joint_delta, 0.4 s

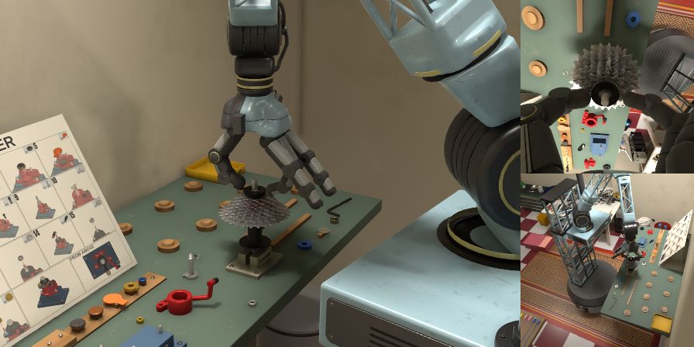R joints -44 32 -63 131 45 43 116, 522 -74 148, -1 0 -100, -97 -23 1, 42, tips 0 -34 158, 30 124 157, 0 31 160, -30 124 157. Torso joints 510. Camera -206 791 618, 60 -72 -36, -77 -64 0

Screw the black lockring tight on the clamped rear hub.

R562449584500425460211501t500500500i500500500m500499500r500500500
